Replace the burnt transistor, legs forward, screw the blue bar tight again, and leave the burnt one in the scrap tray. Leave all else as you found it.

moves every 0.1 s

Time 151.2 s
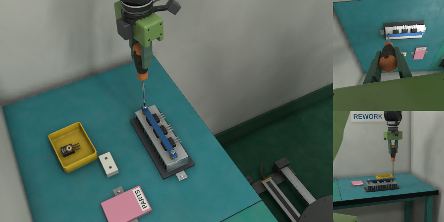C550 R484641404500600500568500427031e570504382

R499499500500460500500
R499499500500460500500
R499500500500459500500
R499500500500459500500
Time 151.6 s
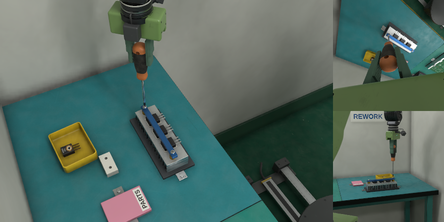C550 R483641404500600500598500480031e570504382

R499500500500460500500
R499502500500468500500
R500506500500484500500
R500507500500503500500
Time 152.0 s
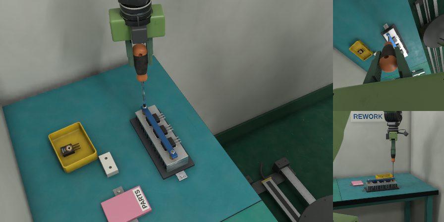C550 R483642404500600500599500515031e569505382

R501504500500523500500
R501504500500536500500
R501504500500541500500
R501504500500542500500
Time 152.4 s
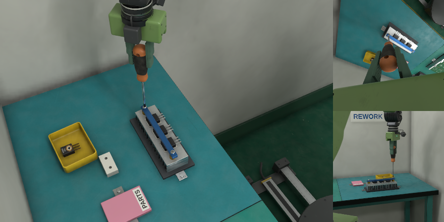C550 R483642404500600500593500464031e569505382

R501504500500541500500
R501504500500541500500
R501504500500542499500
R501504499500542499500
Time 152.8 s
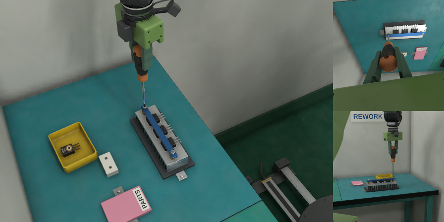C550 R484642404499600500556500417031e570505382

R501504499500541499500
R501504499500541500500
R501504499500542500500
R500504499500542499500
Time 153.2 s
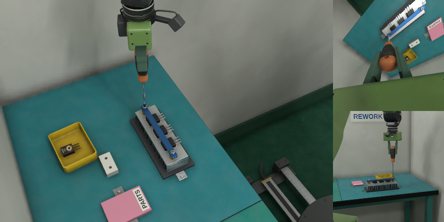C550 R484642403499600501498500400031e570504382

R500504499499541499500
R500504499499541500500
R501504499500541500500
R500504499500541499500
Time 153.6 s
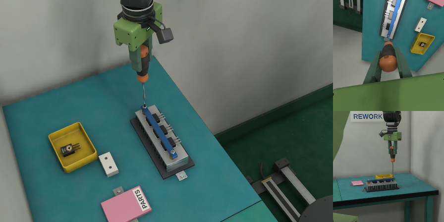C550 R484642403499600501441500419031e570504381

R500504499499542499500
R500504499499542500500
R500504499500541500500
R499504499500541499500
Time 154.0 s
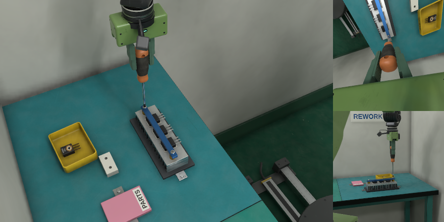C550 R484642403499600501405500468031e570505381

R499504499499542499500
R499504499499542500500
R500504499500541500500
R499504500500541500500
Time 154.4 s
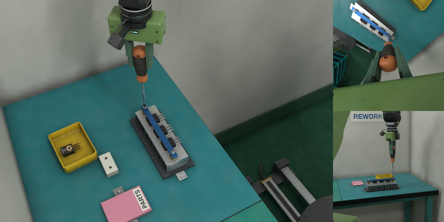C550 R483642403500600501404500528031e569505381

R499504500499541500500
R499504500499542500500
R499504500500542500500
R499504500500541500500
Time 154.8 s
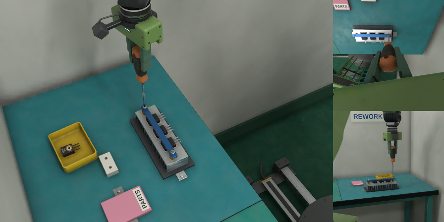C550 R483642403500600500438500578031e569505381

R499504500500541500500
R500504500500541500500
R500504500500536500500
R500504500499521500500
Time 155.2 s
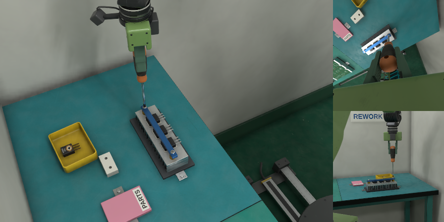C550 R483642403500600500487500599031e569505381

R500504500499508500500
hold
R500504500500501500500
hold
hold
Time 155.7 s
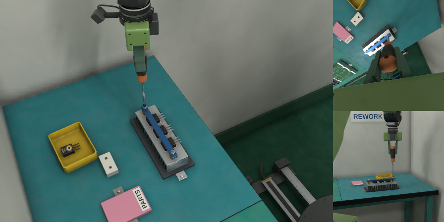C550 R483642403500600500490500599031e569505382

R499499499500495500500
R500496499500487500500
R500495499500476500500
R500497499500466500500
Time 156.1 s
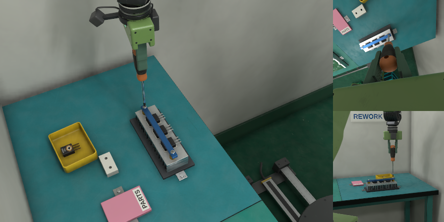C550 R483641403500600500463500593031e569505381

R500500499500462500500
R501500500500460500500
R501499500500460500500
R501500499500460500500
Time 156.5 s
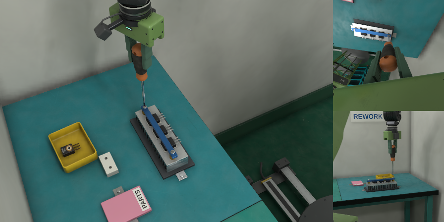C550 R483641403500600500417500556031e570505381

R501500499500460500500
R501500500500460500500
R501500500500460500500
R501500500500460500500
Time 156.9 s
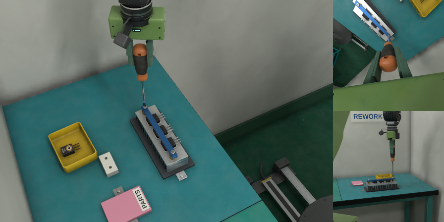C550 R483641403500600500400500498031e570504381

R501499500500459500500
R501500501500459499500
R501500501500460499500
R500500500500460500500
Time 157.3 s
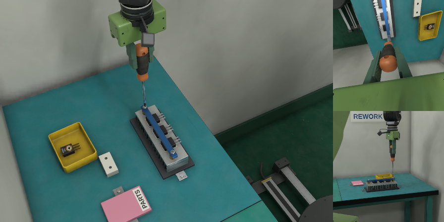C550 R484641403500600500420500441031e570504381

R501499500500460500500
R501500501500460500500
R500500501500460500500
R500500501500460500500
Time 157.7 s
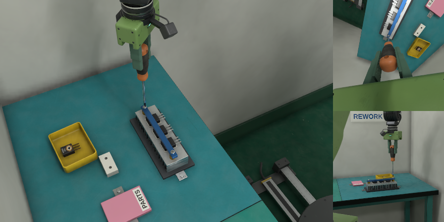C550 R484641403500600500468500405031e570504381

R500500501500460500500
R500500501500459500500
R500499501500459500500
R500499501500460500500
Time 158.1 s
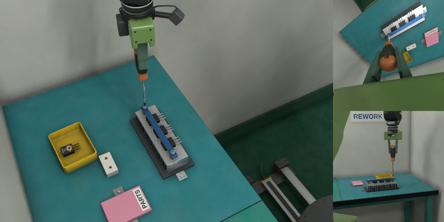C550 R484641404500600500529500404031e570504382

R500500501500460500500
R499500501500460500500
R499500501500460500500
R499500500500460500500
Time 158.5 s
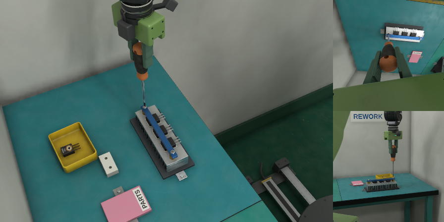C550 R484641404500600500579500438031e570504382

R499500500500460500500
R499500500500460500500
R499500501500460500500
R499500500500459500500
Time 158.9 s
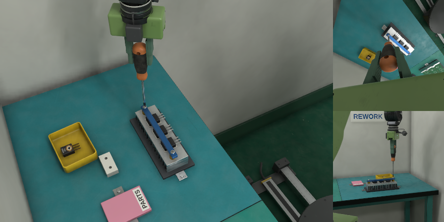C550 R483641404500600500600500494031e570505382

R500502500500467500500
R500505500500484500500
R500507500500503500500
R500505500500523500500
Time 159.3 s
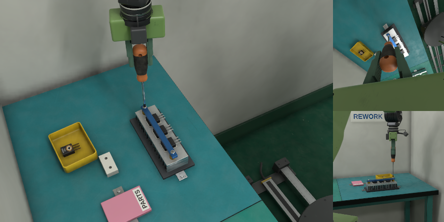C550 R483642404500600500600500508031e569505382

R501504500500536500500
R501504500500541500500
R501504500500541500500
R501504500500541500500
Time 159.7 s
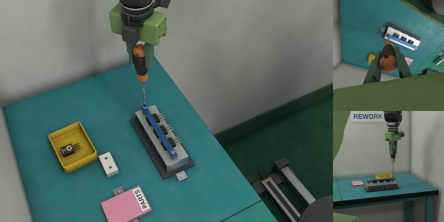C550 R483642404500600500587500451031e569505382

R501504500500542500500
R501504499500542500500
R500504499500541499500
R500504499500541499500
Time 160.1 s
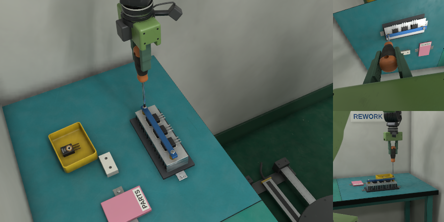C550 R484643404500600500543500410031e569505382

R501504499500541500500
R501504499500541500500
R500504499500542500500
R500504499500542499500
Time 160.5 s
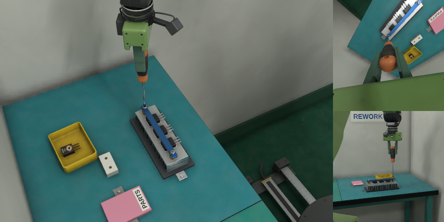C550 R484643403500600500483500402031e570505382

R500504499500541500500
R500504499500541500500
R500504499500541500500
R500504499499541500500
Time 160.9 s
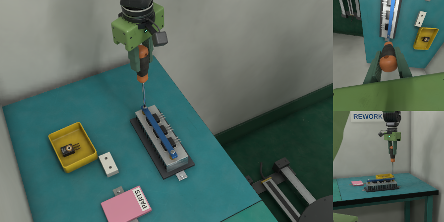C550 R484643403500600501429500429031e569505381

R500504499499541500500
R499504499500542499500
R499504499500542499500
R500504500499541500500
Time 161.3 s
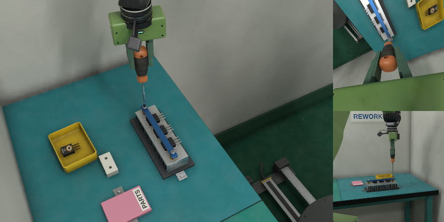C550 R483643403500600501401500483031e569505381

R500504500499541500500
R499504499500541499500
R499504499500541500500
R500504500500541500500
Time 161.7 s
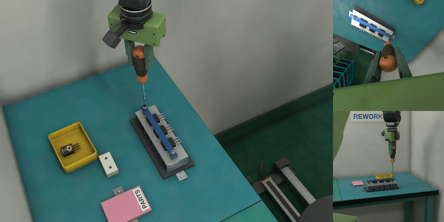C550 R483643403500600501409499542031e569505381

R499504500499542500500
R499504500500542500500
R499504500500541500500
R499504500500541500500
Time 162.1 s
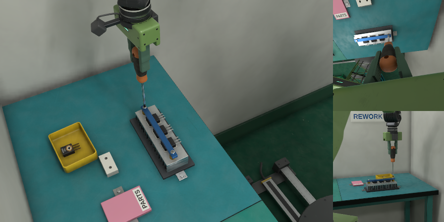C550 R483643403500600501451500587031e569505381

R499504500499541500500
R500504501499536500500
R500504500500521500500
hold
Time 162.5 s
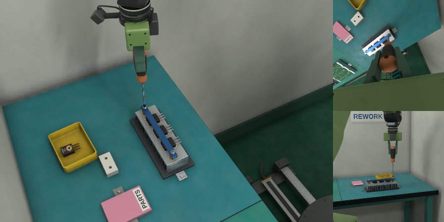C550 R483643403500600500489500599031e568505382

hold
hold
R500499500499495500500
R500495500500488500500
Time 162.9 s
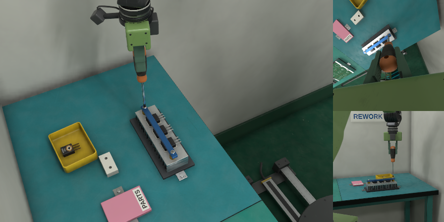C550 R483642403500600500483500599031e569505382

R500495499500477500500
R500497498500466500500
R500500499500461500500
R501500500500460500500
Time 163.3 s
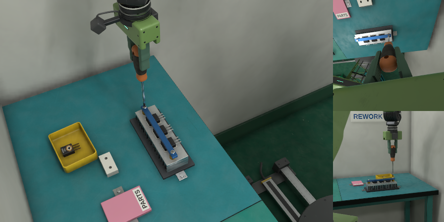C550 R483641403500600500437500578031e569505381

R501500500500460500500
R501500499500460500500
R501499499500460500500
R501499500500460500500
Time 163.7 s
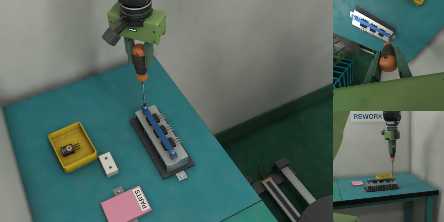C550 R483641403500600500404500528031e570504381

R501500500500460500500
R501500500500460500500
R501500500500460500500
R501500501500459500500
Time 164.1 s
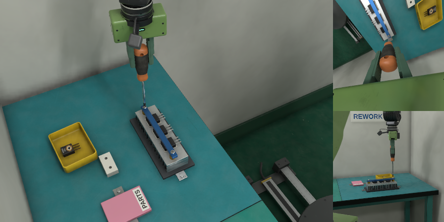C550 R484641403500600500405500468031e570504381

R501500501500459500500
R501500500500460499500
R500500500500460500500
R500500501500460500500
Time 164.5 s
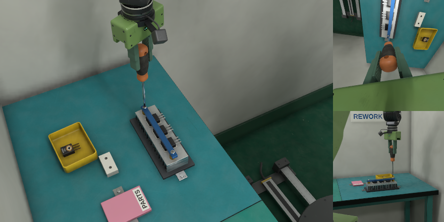C550 R484641403500600500441500419031e570504381

R501499501500460500500
R500500501500460500500
R500500501500460500500
R500500501500460500500
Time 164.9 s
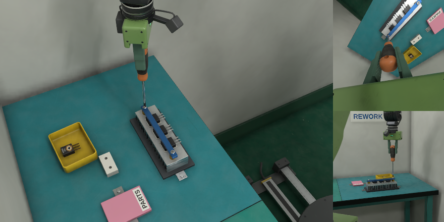C550 R484641403500600500498500400031e570504382

R500500501500459500500
R500500501500459500500
R500500501500460500500
R499499501500460500500
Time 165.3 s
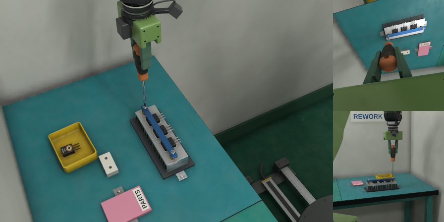C550 R484641404500600500556500417031e570504382

R499499501500460500500
R499500500500460500500
R499500500500460500500
R499500500500460500500
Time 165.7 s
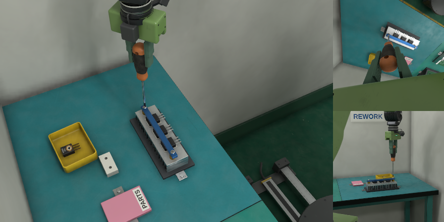C550 R483641404500600500594500465031e570505382

R499500500500460500500
R499500500500459501500
R499502500500467501500
R500505500500484500500
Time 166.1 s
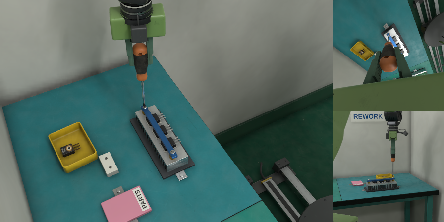C550 R483642404500600500599500516031e570505382

R500507500500503500500
R501505500500523500500
R501503500500536500500
R501503500500541499500
